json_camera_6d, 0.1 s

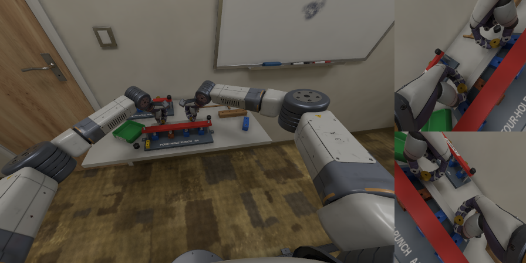R -30 -72 741, 1 73 69, -53 -58 62, 18, tips 16 30 124, 24 63 124, 6 64 125, -10 43 56, -22 42 51. L -189 -54 723, 0 73 69, -24 66 -71, 19, tips 14 -30 124, 24 -64 125, 6 -63 124, -11 -43 56, -22 -42 51. Base. Head -9 44. Camera 516, 0 -72 -69
{"right": {"position": [-0.030, -0.072, 0.741], "rotation": [-0.848, 0.368, -0.381, -0.530, -0.580, 0.619], "gripper": 0.018, "thumb": [0.016, 0.030, 0.124], "index": [0.024, 0.063, 0.124], "middle": [0.006, 0.064, 0.125], "ring": [-0.010, 0.043, 0.056], "little": [-0.022, 0.042, 0.051]}, "left": {"position": [-0.189, -0.054, 0.723], "rotation": [0.971, 0.167, -0.170, -0.238, 0.665, -0.708], "gripper": 0.019, "thumb": [0.014, -0.030, 0.124], "index": [0.024, -0.064, 0.125], "middle": [0.006, -0.063, 0.124], "ring": [-0.011, -0.043, 0.056], "little": [-0.022, -0.042, 0.051]}, "base": [0.000, 0.000, 0.000], "head": [-0.160, 0.761]}

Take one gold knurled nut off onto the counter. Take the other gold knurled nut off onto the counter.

{"right": {"position": [-0.029, -0.073, 0.740], "rotation": [-0.622, 0.538, -0.569, -0.783, -0.429, 0.451], "gripper": 0.003, "thumb": [0.017, 0.055, 0.114], "index": [0.022, 0.053, 0.121], "middle": [0.005, 0.049, 0.118], "ring": [-0.011, 0.042, 0.056], "little": [-0.022, 0.042, 0.052]}, "left": {"position": [-0.187, -0.056, 0.723], "rotation": [0.995, -0.066, 0.075, 0.100, 0.688, -0.719], "gripper": 0.003, "thumb": [0.017, -0.051, 0.117], "index": [0.022, -0.053, 0.121], "middle": [0.006, -0.056, 0.121], "ring": [-0.011, -0.043, 0.055], "little": [-0.021, -0.041, 0.052]}, "base": [0.000, 0.000, 0.000], "head": [-0.160, 0.761]}
